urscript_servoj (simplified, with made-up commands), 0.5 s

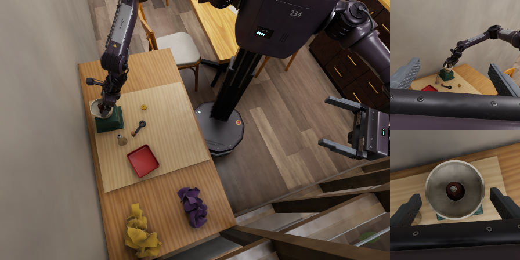R joints 64 82 -97 81 -43 -25 -28, 431 -644 993, 21 -46 -86, -91 -42 0, 110. L joints 74 52 -46 84 -64 60 -122, 529 119 1463, -12 -99 -7, -99 12 7, 110. Torso joints 931. Base. Camera 818 -190 1852, -41 0 -91, -24 97 11
right: servoj([1.1241, 1.4305, -1.6997, 1.4074, -0.7485, -0.4442, -0.4947])
right: rq_move(0)
left: servoj([1.2836, 0.9022, -0.8071, 1.4577, -1.1115, 1.0515, -2.1367])
left: rq_move(0)
set_torso([0.931])
set_base([0.000, 0.000, 0.0000])

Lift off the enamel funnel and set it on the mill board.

right: servoj([1.1510, 1.3425, -1.8209, 1.2687, -0.6628, -0.3822, -0.5000])
left: servoj([1.2831, 0.9036, -0.8037, 1.4609, -1.1116, 1.0512, -2.1337])
set_base([0.000, 0.000, -0.0003])
